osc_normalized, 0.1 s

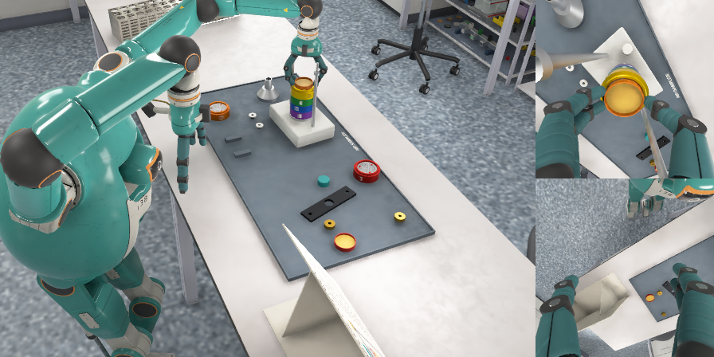R 319 -191 367, 0 0 -100, 1 100 0, 126, tips 0 -75 146, 12 74 147, -12 74 147. L 530 445 183, -1 1 -100, 99 -15 -1, 52, tips 0 35 145, 12 -34 147, -12 -34 147. Base. Camera 545 -1090 1108, -6 76 -65, 100 9 1

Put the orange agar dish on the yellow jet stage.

[0.000, 0.000, 0.000, 0.000, 0.000, 0.000, -1.00, 0.000, 0.000, 0.000, 0.000, 0.000, 0.000, 0.000, 0.000, 0.000, -0.005, 0.000, 0.037, 0.000, 0.001, 0.007, 0.06, 0.000, 0.018, 0.000, 0.000, -0.019, 0.000, 0.000, -0.019, 0.000, 0.000, 0.000, 0.000]
